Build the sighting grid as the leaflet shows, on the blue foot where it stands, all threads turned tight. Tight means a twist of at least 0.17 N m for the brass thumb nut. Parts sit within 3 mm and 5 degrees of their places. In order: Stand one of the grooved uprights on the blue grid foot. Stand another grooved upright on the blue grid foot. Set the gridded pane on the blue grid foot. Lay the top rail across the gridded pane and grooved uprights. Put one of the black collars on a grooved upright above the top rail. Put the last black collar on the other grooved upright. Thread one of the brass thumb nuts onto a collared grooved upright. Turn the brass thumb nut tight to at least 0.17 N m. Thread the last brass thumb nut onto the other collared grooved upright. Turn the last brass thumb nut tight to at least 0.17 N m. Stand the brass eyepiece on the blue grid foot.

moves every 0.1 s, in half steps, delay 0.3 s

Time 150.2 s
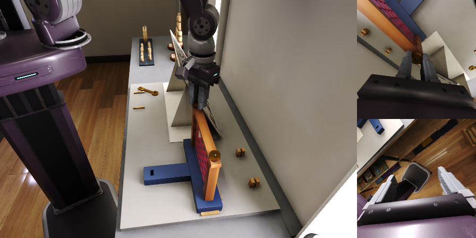C540 R386570306543590507473520406094e349460336 L516595383500600500439500579023e479478391

L496498501500622502500
L496498501500620502500
L498498502500618500500
L497498504500620500500
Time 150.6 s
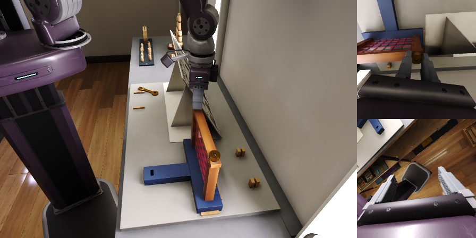C540 R386570306543590507473520406094e349460336 L516595383500600500513500599023e479478391

L497498504500622500500
L497498504500616500500
L497498504500586500500
L497498504500556502500
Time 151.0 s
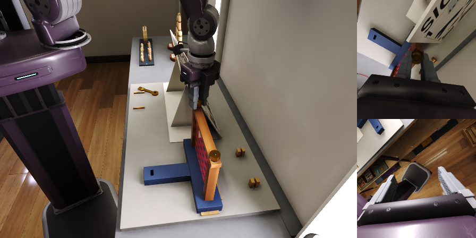C540 R386570306543590507473520406094e349460336 L516595383500600501585500552023e479478391

L495498503500542502500
L495498503500538500500
L496498501500540500500
L498498502500546502500
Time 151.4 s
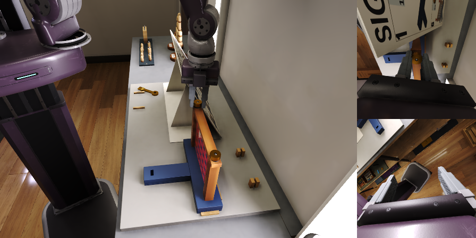C540 R386570306543590507473520406094e349460336 L516595383500600500599500485023e479479391

L498498502500572502500
L497498504500602500500
L495498503500616500500
L498498502500602500510
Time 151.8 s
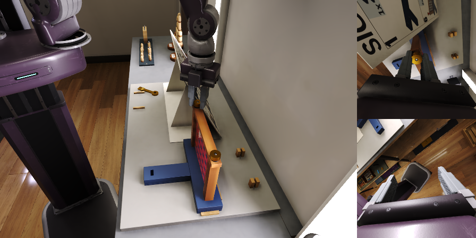C540 R386570306543590507473520406094e349460336 L516595383500600500588500452023e479479391

L498498502500520502508
L498498502500430500500
L498498502500388500500
L498498502500382500500
